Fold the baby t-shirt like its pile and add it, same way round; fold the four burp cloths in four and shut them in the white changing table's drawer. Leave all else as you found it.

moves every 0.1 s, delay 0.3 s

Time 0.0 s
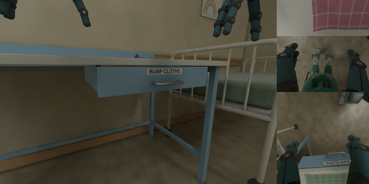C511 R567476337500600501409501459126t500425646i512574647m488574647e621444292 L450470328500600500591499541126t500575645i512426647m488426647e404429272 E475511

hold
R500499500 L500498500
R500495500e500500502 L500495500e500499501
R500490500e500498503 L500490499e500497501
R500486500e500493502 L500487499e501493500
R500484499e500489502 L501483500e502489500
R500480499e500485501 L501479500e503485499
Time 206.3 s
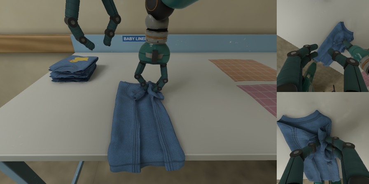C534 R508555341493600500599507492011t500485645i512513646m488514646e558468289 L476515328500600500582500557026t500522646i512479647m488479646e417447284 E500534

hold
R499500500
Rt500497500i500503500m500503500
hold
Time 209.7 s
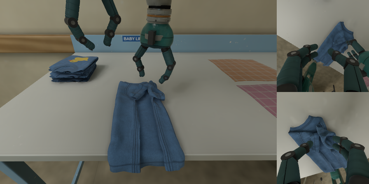C534 R509544341495600501590505456052t500465645i512534647m488534646e560457289 L476515328500600500582500557026t500522646i512479647m488479646e417447284 E500534

R500500499499511499500
R500500499500511500500
R500500499500511500500
R501500499500512499500
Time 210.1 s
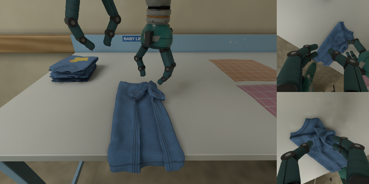C534 R509544340496600501581504441052t500465645i512534647m488534646e559457289 L476515328500600500582500557026t500522646i512479647m488479646e417447284 E500534

R500500499500512499500
R500501499500511499500
R500501499500511500500
R500500499500511500500
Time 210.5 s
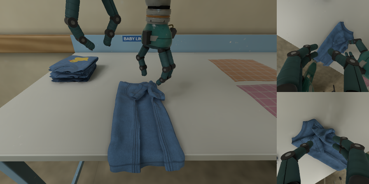C534 R510544340497600502569503428052t500465645i512534647m488534646e558456289 L476515328500600500582500557026t500522646i512479647m488479646e417447284 E500534

R500500500499511499500
R500500499499511499500
R500501499500512500500
R500500500500512500500
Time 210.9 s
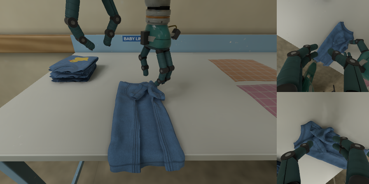C534 R510544340498600502556503417052t500465645i512534647m488534646e558455289 L476515328500600500582500557026t500522646i512479647m488479646e417447284 E500534

R500500500500511499500
R500500500500511499500
R500501500500511499500
R500501499500511500500
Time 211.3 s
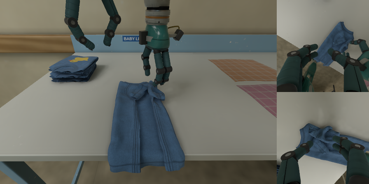C534 R510544339498600501540501409052t500465645i512534647m488534646e557455289 L476515328500600500582500557026t500522646i512479647m488479646e417447284 E500534

R500501499500511500500
R501500500500512499500
R500501500499511499500
R499505500499506500500
